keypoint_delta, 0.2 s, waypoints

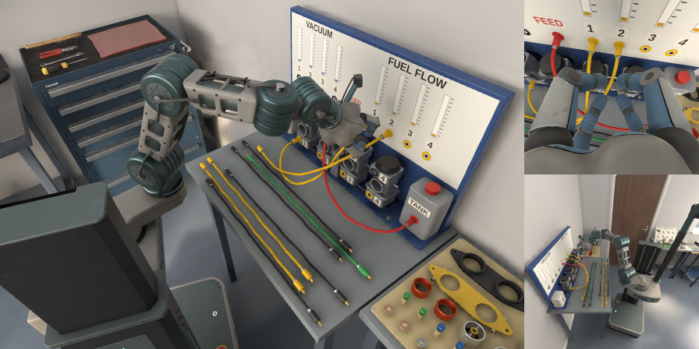R 206 547 688, 55 71 45, 11 47 -87, 28, tips 0 -24 157, 23 0 158, 0 24 158, -23 0 157. Base. Camera 800, -5 70 72, 100 7 0

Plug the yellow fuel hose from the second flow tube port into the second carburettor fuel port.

R455501501466517509480514501t500500500i500500500m500500500r500500500 B500500501
